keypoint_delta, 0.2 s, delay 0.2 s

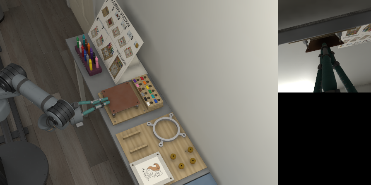R -107 1381 950, 90 -1 43, -36 51 78, 10. Base. Camera 2295, 3 81 59, 100 -4 0

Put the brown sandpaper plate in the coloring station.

R499502500496505509504494493
